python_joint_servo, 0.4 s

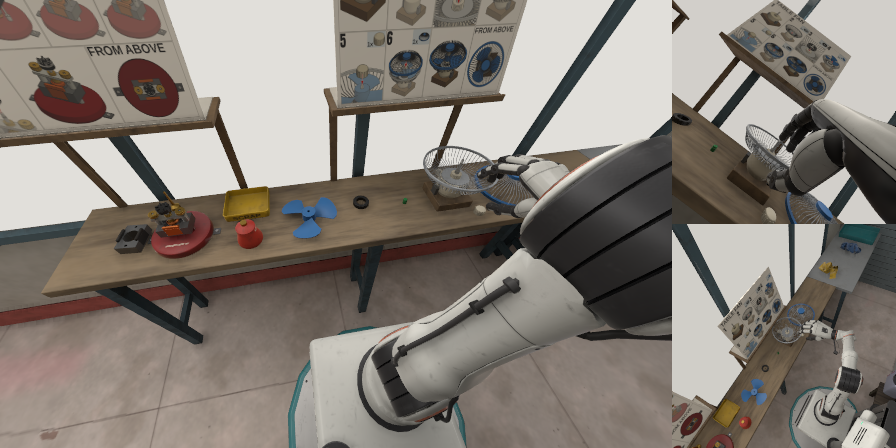R joints 78 5 123 53 101 -161, 413 -338 933, 70 11 -71, 69 16 70, 58, tips 21 24 178, 29 112 180, 6 94 174, -18 98 170, -39 104 155. Torso joints 307. Base. Camera 15 142 1369, 63 -10 -77, -16 -99 0
arm.servo_j([1.363, 0.087, 2.143, 0.920, 1.771, -2.806])
arm.gripper.move(0.058)
arm.move_thumb(0.021, 0.024, 0.178)
arm.move_index(0.029, 0.112, 0.180)
arm.move_middle(0.006, 0.094, 0.174)
arm.move_ring(-0.018, 0.098, 0.170)
arm.move_little(-0.039, 0.104, 0.155)
torso.move(0.307)
base.move(0.000, 0.000, 0.000)

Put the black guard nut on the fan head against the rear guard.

arm.gripper.move(0.098)
arm.move_thumb(0.022, -0.015, 0.175)
arm.move_index(0.022, 0.148, 0.176)
arm.move_middle(0.009, 0.061, 0.108)
arm.move_ring(-0.014, 0.056, 0.099)
arm.move_little(-0.029, 0.055, 0.088)
